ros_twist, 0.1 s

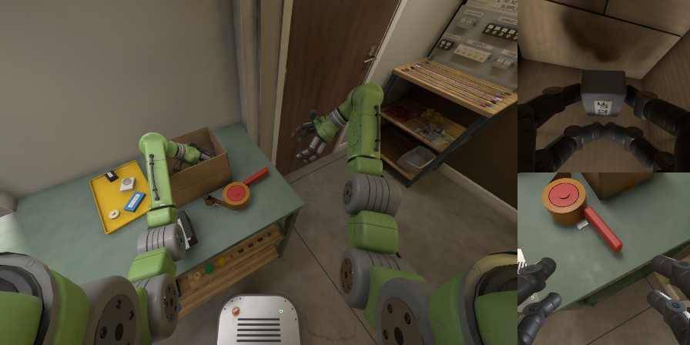R 617 -152 1061, -3 64 -77, 100 5 0, 85, tips 19 -50 147, 18 50 146, -18 50 146, -18 -50 146. L 659 217 949, 45 -46 -77, 70 71 -1, 28, tips 18 21 146, 18 -23 146, -18 -7 141, -18 7 141. Base. Head 0 52. Camera 110 0 1563, 61 0 -79, 0 -100 0

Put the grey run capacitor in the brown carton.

right_twist: {linear: {x: 0.000, y: 0.000, z: 0.000}, angular: {x: 0.00, y: 0.00, z: 0.00}}
right_gripper: {position: 0.085}
right_thumb: {thumb_x: 0.000, thumb_y: 0.000, thumb_z: 0.000}
right_index: {index_x: 0.000, index_y: 0.000, index_z: 0.000}
right_middle: {middle_x: 0.000, middle_y: 0.000, middle_z: 0.000}
right_ring: {ring_x: 0.000, ring_y: 0.000, ring_z: 0.000}
left_twist: {linear: {x: 0.024, y: -0.019, z: -0.119}, angular: {x: 0.00, y: 0.00, z: 0.00}}
left_gripper: {position: 0.013}
left_thumb: {thumb_x: 0.000, thumb_y: 0.000, thumb_z: 0.000}
left_index: {index_x: 0.000, index_y: 0.000, index_z: 0.000}
left_middle: {middle_x: 0.000, middle_y: 0.000, middle_z: 0.000}
left_ring: {ring_x: 0.000, ring_y: 0.000, ring_z: 0.000}
cmd_vel: {linear: {x: 0.000, y: 0.000}, angular: {z: 0.00}}
head: {pan: 0.00, tilt: 0.00}
